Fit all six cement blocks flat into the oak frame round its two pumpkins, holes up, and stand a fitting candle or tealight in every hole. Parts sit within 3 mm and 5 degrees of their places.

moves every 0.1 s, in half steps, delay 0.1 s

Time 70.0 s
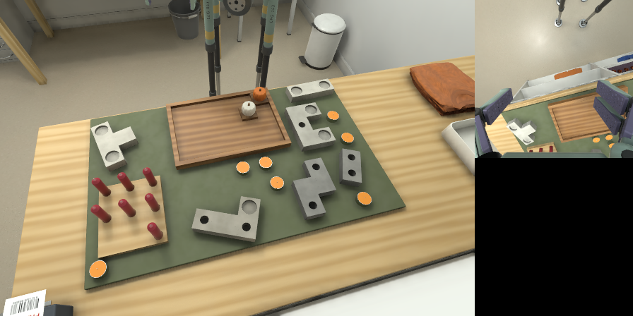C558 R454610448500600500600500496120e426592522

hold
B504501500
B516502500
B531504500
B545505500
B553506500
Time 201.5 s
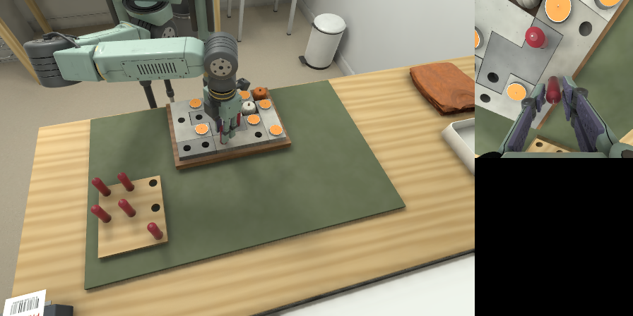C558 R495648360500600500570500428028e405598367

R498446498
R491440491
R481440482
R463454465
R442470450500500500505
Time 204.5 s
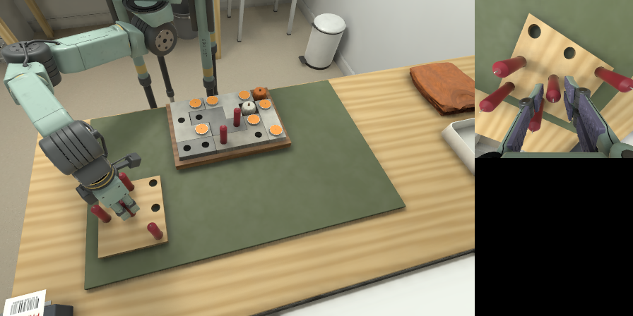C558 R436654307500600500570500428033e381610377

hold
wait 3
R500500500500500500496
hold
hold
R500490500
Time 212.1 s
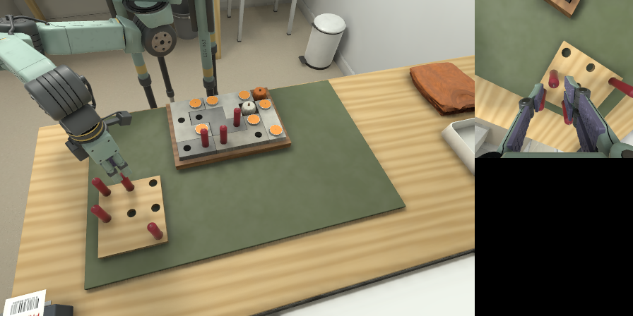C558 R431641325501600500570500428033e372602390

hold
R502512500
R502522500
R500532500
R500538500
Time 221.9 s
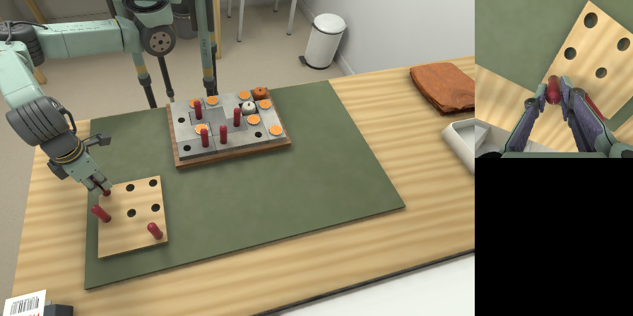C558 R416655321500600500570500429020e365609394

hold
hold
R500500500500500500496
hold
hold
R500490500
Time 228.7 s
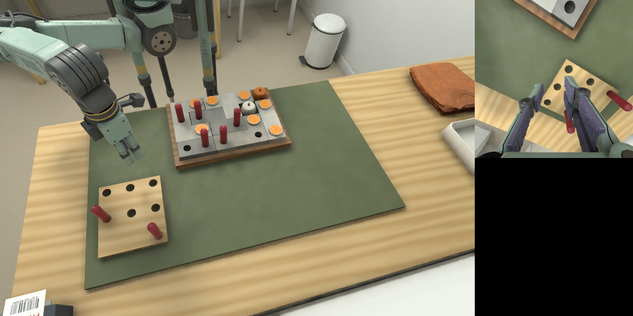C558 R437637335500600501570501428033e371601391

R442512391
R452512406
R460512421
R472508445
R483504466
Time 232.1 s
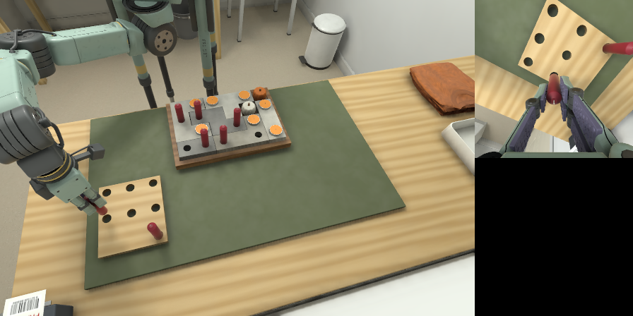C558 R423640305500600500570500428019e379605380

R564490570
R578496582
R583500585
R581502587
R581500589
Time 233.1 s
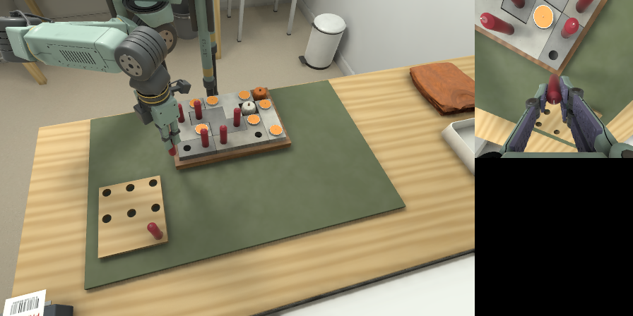C558 R462638348499600499570500429019e381596383

R526522525
R512518510
hold
hold
R500500500
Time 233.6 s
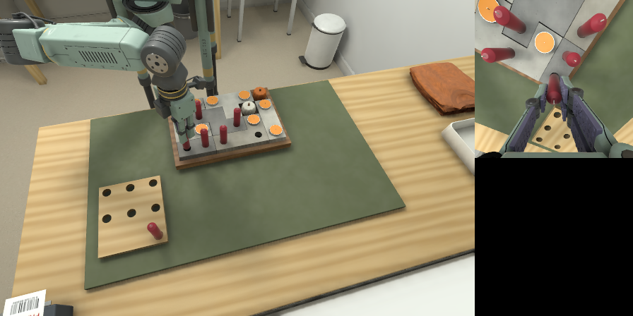C558 R468642354500600500570500428019e383597381

hold
hold
R500504500
R500508500
R500510498
R500510498
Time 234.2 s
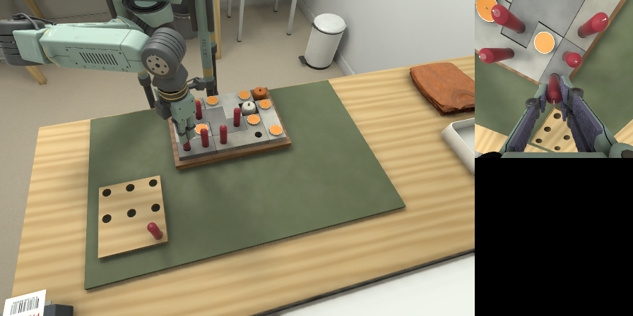C558 R468643354500600500570500429019e383597381

R500510500
R500508502
R500510500
R500510500
R500510500
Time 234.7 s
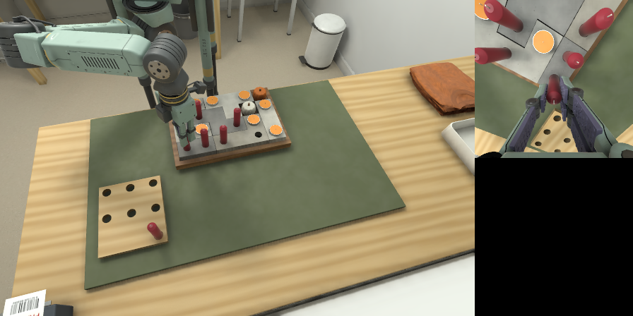C558 R468646354500600500570500429019e383598380

R500508500
R500508500
R500510500
hold
hold
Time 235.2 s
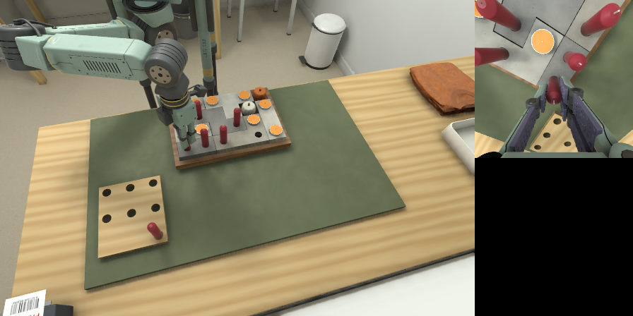C558 R468649354500600500570500429019e382600380

hold
R500500500500500500510
R500500500500500500509
hold
hold
hold
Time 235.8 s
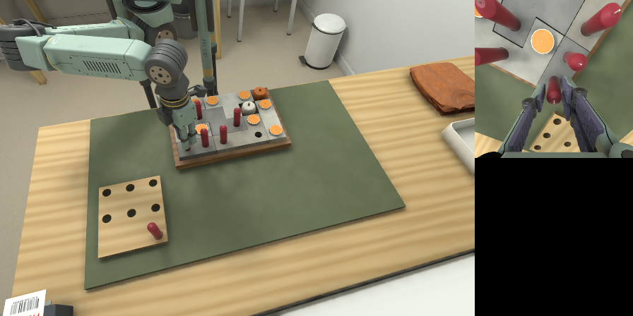C558 R468649354500600500570500429028e382600380

hold
hold
R500490500
R500478500
R500460500
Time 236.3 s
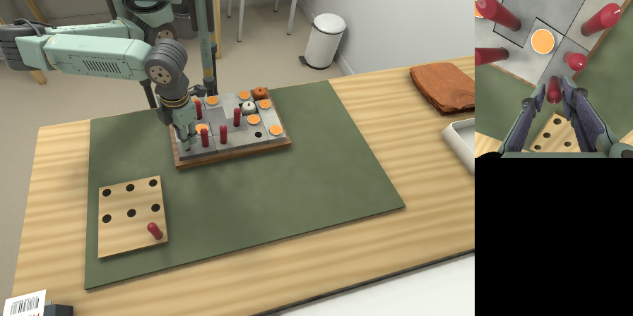C558 R468648354500600500570500429028e382599380

R500446498
R498438488
R495440477
R489456453e514482498
R486476427500500500505
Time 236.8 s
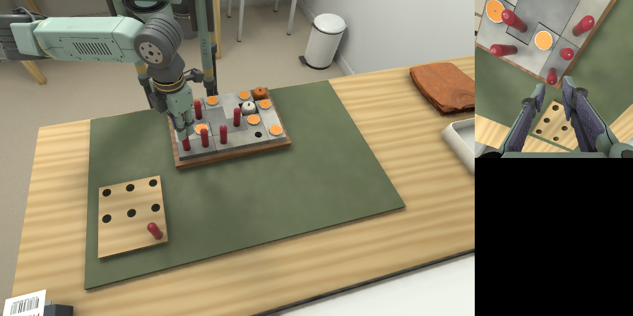C558 R468636352500600500570500429028e385594381

R481498406
R476512390
R475522382
R475526380
R475528382
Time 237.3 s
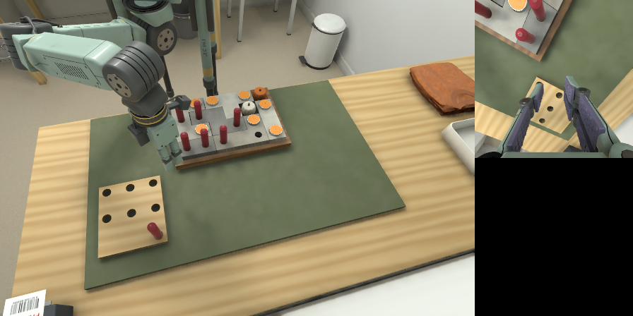C558 R462633326500600501570501428033e391596375

R476528384
R480526402
R482522416
R488516441
R493512465
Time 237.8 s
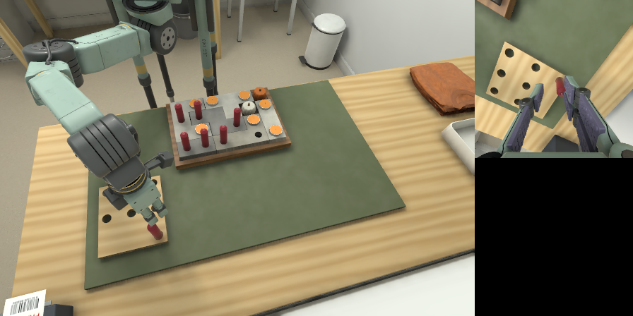C558 R456640297500600501570501429033e403602366

R498506484
hold
hold
R500510500
R500522500
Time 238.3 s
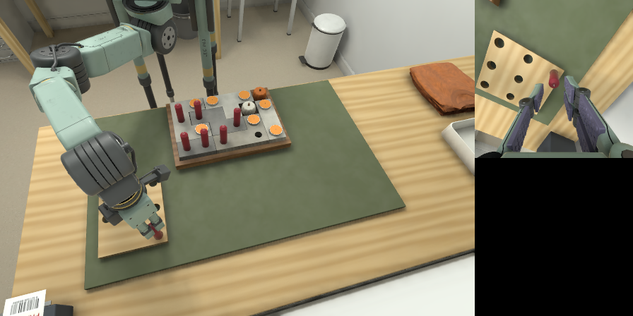C558 R456641293500600500570500429033e406603365

R500532500
R502538500
R502538500
R500536500
R498526500
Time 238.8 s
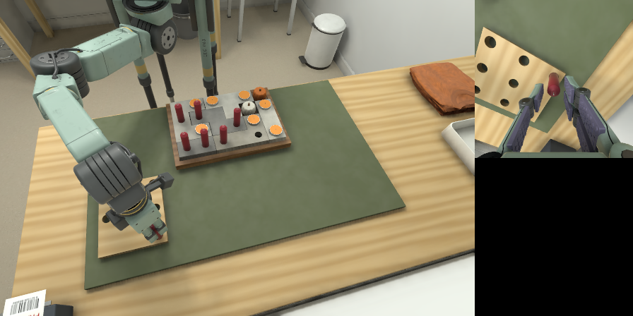C558 R456650293500600500570500429033e404607364

R498518500500500500483
R500510500
R502506500
hold
R500500500
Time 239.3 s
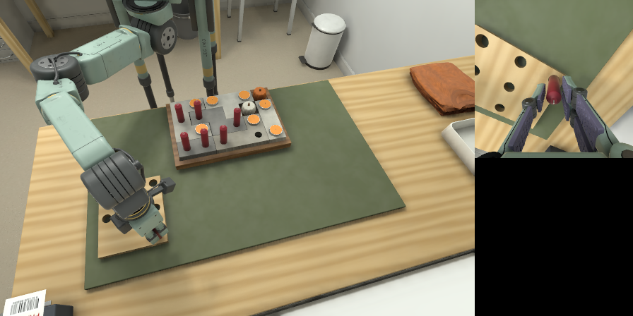C558 R456655293500600500570500429023e403609364

hold
hold
R500500500500500500496
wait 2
R500490500
R500478500
R500460500
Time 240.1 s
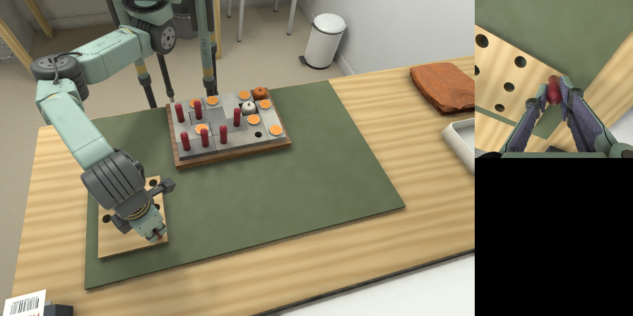C558 R456654293500600500570500429019e403609364

R502448502
R507442509
R517446520
R534462538
R551476557
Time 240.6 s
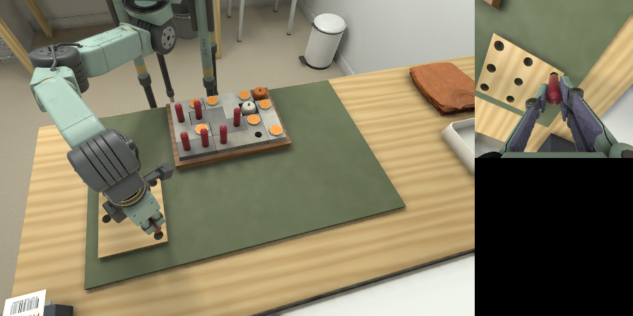C558 R457641295500600500570500429019e405603365

R565490574
R577496586
R582500593
R582502593
R584500593
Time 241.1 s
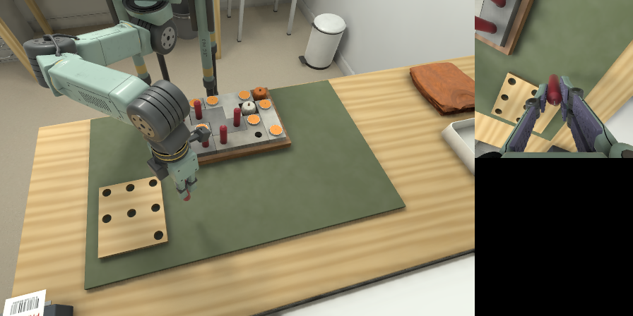C558 R473637313499600499570500429019e405599367

R584500595
R584500593
R582500591
R582500593
R582500593
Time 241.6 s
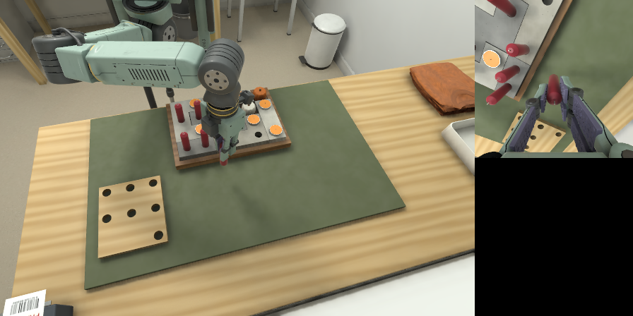C558 R498638341500600500570500429019e413595366

R577500588e561504485
R572504581e562512483
R557514563e551508489
R541522547
R522522525
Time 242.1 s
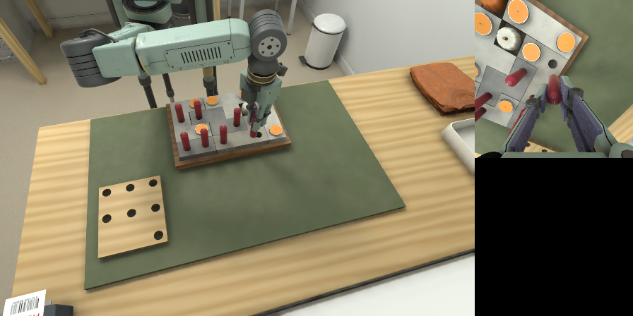C558 R517639364500600500570500429019e429594363

R509516509
R502508502
hold
R500500500
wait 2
R500504502
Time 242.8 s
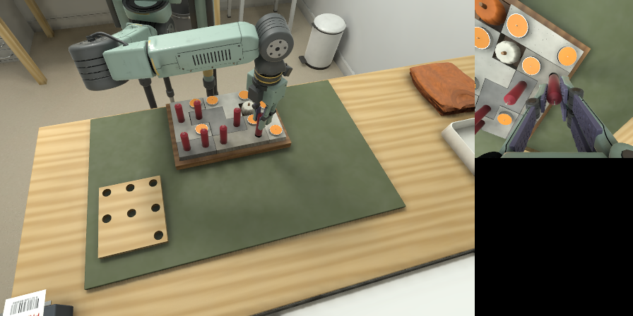C558 R521643367500600500570500429019e431595362

R500506502
R500508502
R500510500
R500510500
R500510500
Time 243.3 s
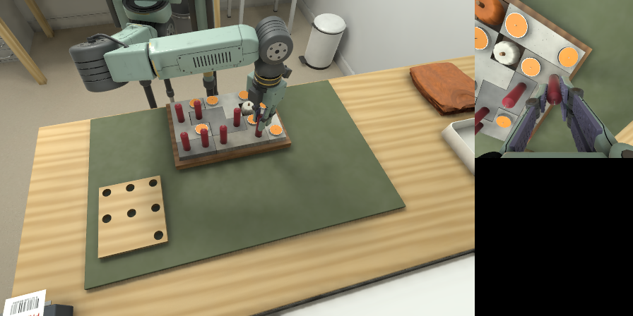C558 R521645368500600500570500429019e431596362

R500510500
R500510500
R500510500
R500510500
R500510500
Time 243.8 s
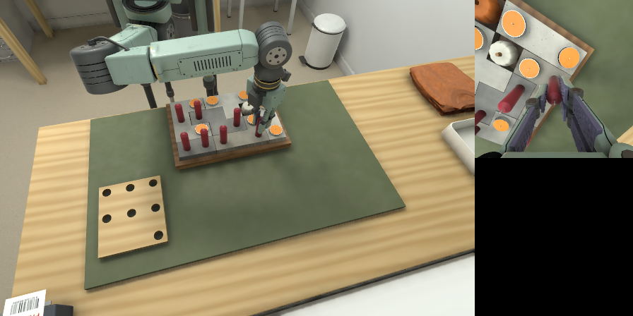C558 R521647368500600500570500429019e431597361

R500510500
hold
hold
hold
R500500500500500500510
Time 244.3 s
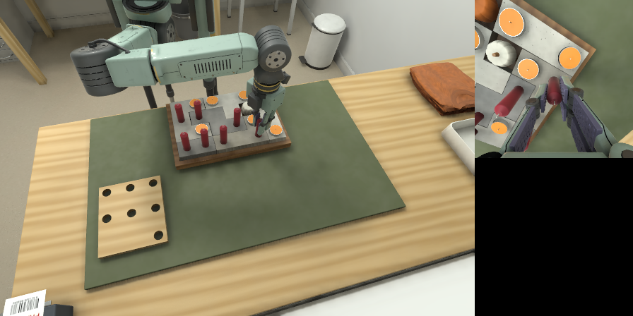C558 R521649368500600500570500429019e431598361

R500500500500500500509
hold
hold
hold
hold
R500490500
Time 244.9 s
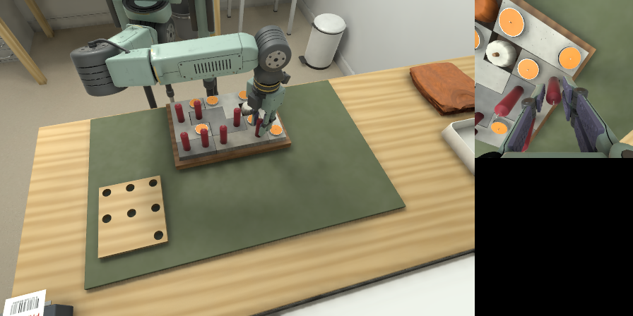C558 R521649368500600500570500429028e431598361

R500478500
R500458500
R498446500
R495442505
R488444512
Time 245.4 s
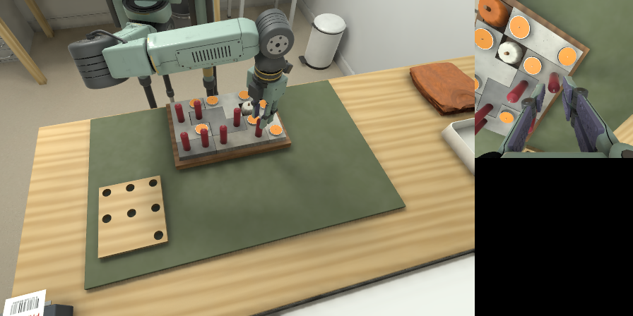C558 R520639368500600500570500429028e431594362

R468450529
R452460543500500500540
R461472536500500500540
R480482519500500502540
R493492507500500502540
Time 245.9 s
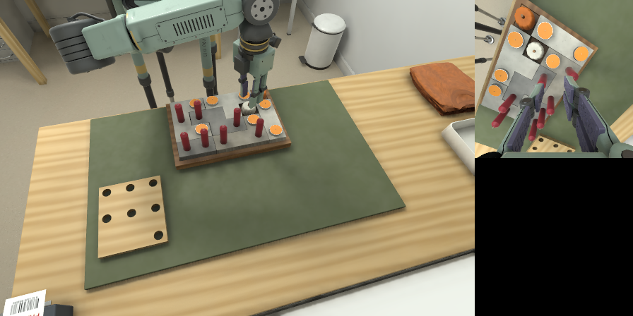C558 R512628375501600499570499429035e424589366

R498498502502500500540
R500502500502500500540
R500502498500500500534
R500500500
hold
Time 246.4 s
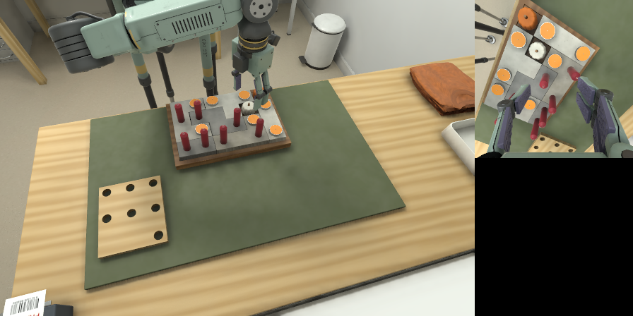C558 R511627376500600500570500429079e424588366

hold
hold
hold
hold
hold
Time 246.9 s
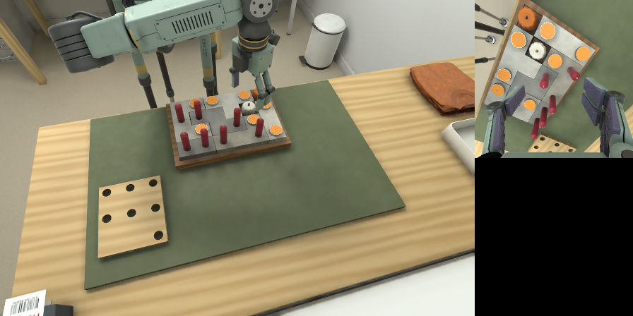C558 R511627376500600500570500429090e424588366

hold
hold
hold
hold
hold
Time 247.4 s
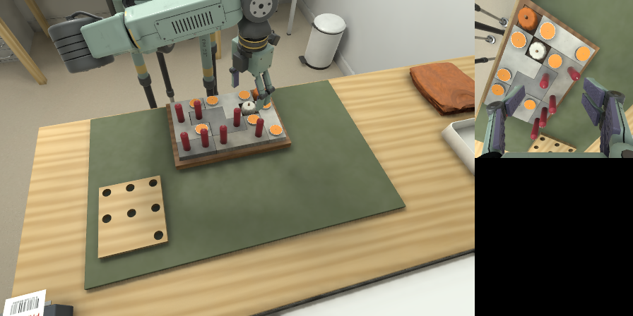C558 R511627376500600500570500429090e424588366

done
